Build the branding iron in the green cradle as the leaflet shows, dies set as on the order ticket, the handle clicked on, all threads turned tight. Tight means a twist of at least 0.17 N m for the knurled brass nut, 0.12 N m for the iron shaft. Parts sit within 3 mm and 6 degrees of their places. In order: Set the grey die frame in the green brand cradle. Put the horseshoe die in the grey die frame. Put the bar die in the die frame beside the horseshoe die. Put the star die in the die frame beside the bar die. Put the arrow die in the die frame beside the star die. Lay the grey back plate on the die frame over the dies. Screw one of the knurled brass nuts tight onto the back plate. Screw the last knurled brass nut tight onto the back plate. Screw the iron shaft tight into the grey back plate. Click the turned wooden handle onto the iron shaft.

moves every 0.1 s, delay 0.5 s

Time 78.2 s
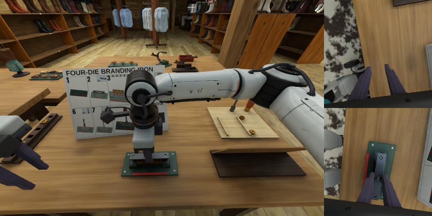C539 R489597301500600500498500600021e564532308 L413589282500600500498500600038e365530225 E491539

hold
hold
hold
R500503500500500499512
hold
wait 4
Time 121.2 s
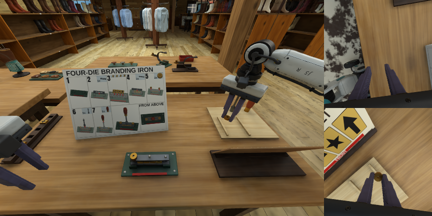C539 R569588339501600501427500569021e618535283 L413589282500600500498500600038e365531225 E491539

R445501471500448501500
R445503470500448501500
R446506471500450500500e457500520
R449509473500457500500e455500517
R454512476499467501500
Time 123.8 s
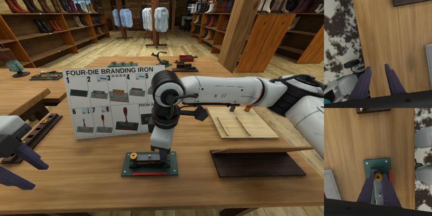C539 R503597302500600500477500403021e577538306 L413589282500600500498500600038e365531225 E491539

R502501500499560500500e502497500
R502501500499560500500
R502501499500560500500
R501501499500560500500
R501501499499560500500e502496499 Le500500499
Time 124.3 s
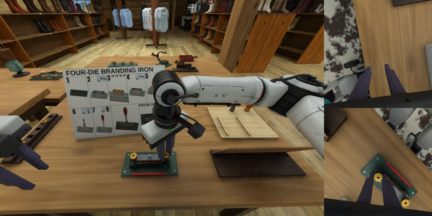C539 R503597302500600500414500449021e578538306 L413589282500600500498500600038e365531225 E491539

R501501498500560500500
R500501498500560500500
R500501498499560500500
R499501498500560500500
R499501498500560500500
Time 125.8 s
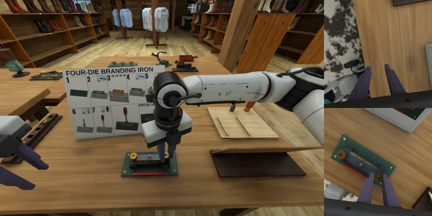C539 R504598301500600500595500531021e579533306 L413589282500600500498500600038e365530225 E491539

R500500500500513500500e500497500
Le500503501
hold
hold
hold
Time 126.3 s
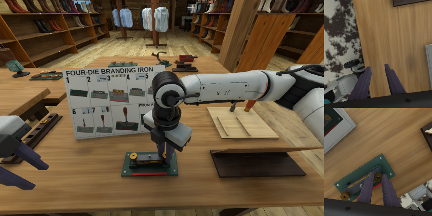C539 R503598301500600500570500429021e578532306 L413589282500600500498500600038e365530225 E491539

hold
R500500500500475500500
R500500500500450500500
R501501501500440500500e501501500
R501501501500440500500
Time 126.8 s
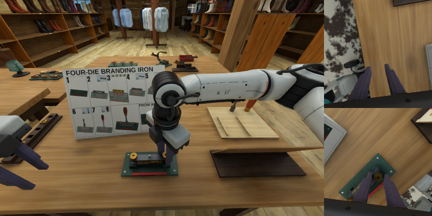C539 R503597301500600500561500421032e578532306 L413589282500600500498500600038e365530225 E491539

R501500501500440500500
R501500500500440500500
R500500500500440500500
R500500500500440501500
R500500501500440501500
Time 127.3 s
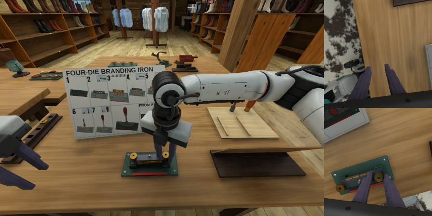C539 R503598301500600500595500469032e578533306 L413589282500600500498500600038e365530225 E491539

R501500501500440500500
R500500500500440500500
R500500499500440500500
R500500500500440500500e500498500
R500500500500440500500
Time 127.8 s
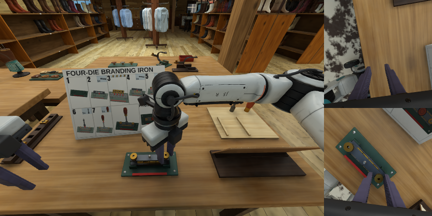C539 R503598301500600500570500572032e578535306 L413589282500600500498500600038e365531225 E491539

R499500500500440501500
R500500500500440501500
R500500500500440500500
R500500500500440500500
R500500500500440500500
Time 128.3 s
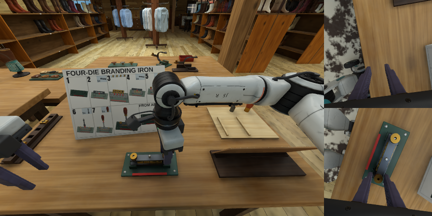C539 R504598301500600500465500594032e578536306 L413589281500600500498500600038e365531225 E491539

R501500500500440500500
R500500500501440500500
R500500500501440500500
R500500500500440500500
R500500500500444500479e500499501
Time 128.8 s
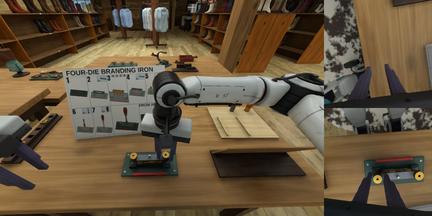C539 R503598301500600500400500509032e578537306 L413589282500600500498500600038e365530225 E491539

R500500500500465500500
hold
R500500500500498500500
hold
hold
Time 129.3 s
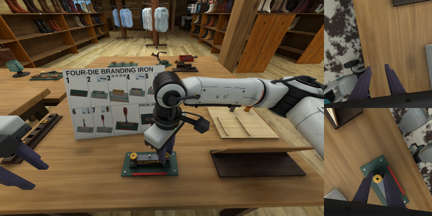C539 R504598301500600500449500414032e578539306 L413589282500600500498500600038e365531225 E491539

hold
hold
R499500500500525500500
R499500500500550500500
R500500500500560500500
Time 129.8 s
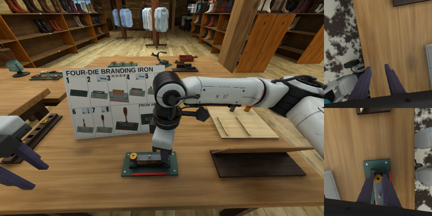C539 R504598301500600500478500402022e578538306 L413589282500600500498500600038e365530225 E491539

R500500500500560500500
R500500500500560500500
R499500500500560500500e500495500
R499500500500560500500
R499500500500560500500
R500500500500560500500
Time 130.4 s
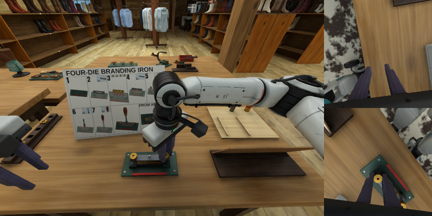C539 R504598301500600500420500440022e578538306 L413589282500600500498500600038e365530225 E491539

R500500500500560500500
R500500500500560500500
R500500500500560500500
R500500500500560500500e500496500
R500500500500560500500 Le500501500
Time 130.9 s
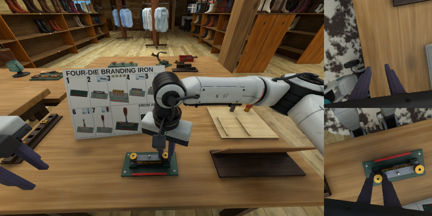C539 R504598301500600500411500546022e578537306 L413589282500600500498500600038e365531225 E491539

R500500500500560500500e502494499
R500500500500560500500 Le500502500
R500500500500560500500e500498500
R500500500500560500500
R500500500500560500500
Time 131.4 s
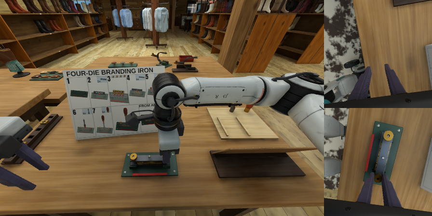C539 R504599301500600500491500600022e578537306 L413589282500600500498500600038e365531225 E491539

R500500500500560500500
R500501500500561500500
R500501500500561500500e500493499
R500501500500560500500
R500501500500556499511
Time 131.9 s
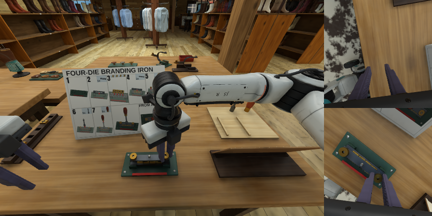C539 R504598301500600500591500541021e578534306 L413589282500600500498500600038e365530225 E491539

R500501500500535500500
R500500500500512500500
hold
R500500500500500500500
hold
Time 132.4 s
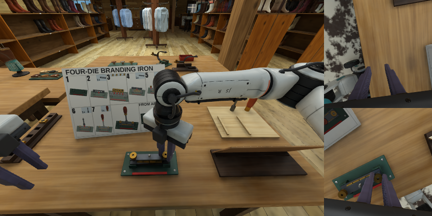C539 R504597301500600500577500436021e579531306 L413588281500600500498500600038e365530225 E491539

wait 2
R500500500500475500500
R500500500500450500500
R500500500500441500500
R500501500500440500500
R500501500500440500500
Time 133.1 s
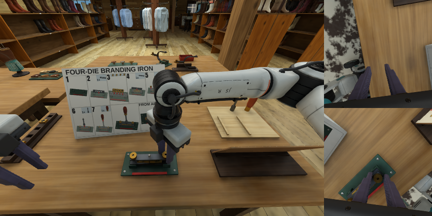C539 R504597301500600500562500421032e579530306 L413588282500600500498500600038e365530225 E491539

R500500500500440500500
R500500500500440500500e501499500
R500500500500440500500
R500500500500440501500
R500500500500440501500
